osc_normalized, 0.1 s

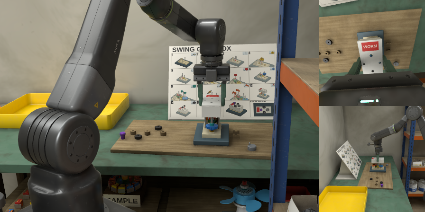R 634 -1 131, 0 0 -100, 48 -88 0, 58. Base. Camera -322 -582 467, 73 61 -30, 63 -77 -4

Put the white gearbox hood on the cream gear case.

[0.005, -0.003, -0.063, 0.000, 0.000, 0.000, 0.04, 0.000, 0.000, 0.000]
